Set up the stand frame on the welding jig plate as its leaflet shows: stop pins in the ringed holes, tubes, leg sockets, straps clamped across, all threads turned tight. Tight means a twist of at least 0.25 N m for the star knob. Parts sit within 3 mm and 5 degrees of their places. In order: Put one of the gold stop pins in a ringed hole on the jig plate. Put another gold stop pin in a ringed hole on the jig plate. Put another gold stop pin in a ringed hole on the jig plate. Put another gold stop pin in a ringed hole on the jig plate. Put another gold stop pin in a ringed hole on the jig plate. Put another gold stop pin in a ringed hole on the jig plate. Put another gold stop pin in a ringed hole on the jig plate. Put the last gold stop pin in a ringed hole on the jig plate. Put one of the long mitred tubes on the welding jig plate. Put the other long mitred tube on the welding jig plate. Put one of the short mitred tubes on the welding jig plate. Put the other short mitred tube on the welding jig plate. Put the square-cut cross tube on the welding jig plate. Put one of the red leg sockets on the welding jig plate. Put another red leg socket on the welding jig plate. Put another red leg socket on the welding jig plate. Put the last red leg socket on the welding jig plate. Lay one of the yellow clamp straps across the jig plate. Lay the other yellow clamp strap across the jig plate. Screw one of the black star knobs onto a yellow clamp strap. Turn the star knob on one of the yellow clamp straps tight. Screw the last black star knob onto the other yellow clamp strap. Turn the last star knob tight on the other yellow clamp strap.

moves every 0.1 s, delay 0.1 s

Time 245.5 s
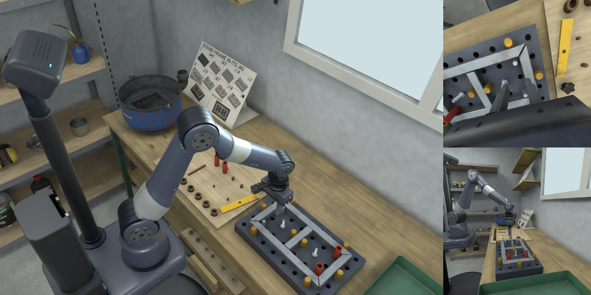C543 R542762453500600500437500578035e480650430

R471500546
R472500545
R471499545
R471499546
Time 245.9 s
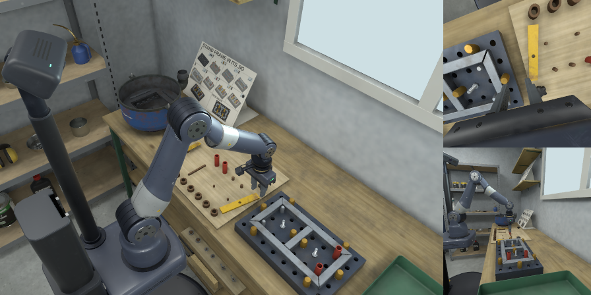C543 R530762473500600500437500578035e475650438

R471500546
R471500545
R471500546
R472502545
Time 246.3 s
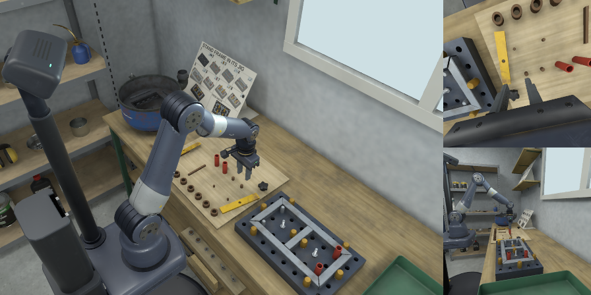C543 R517762494500600500437500578035e470651447

R473504545
R473507544
R475510539
R481513529
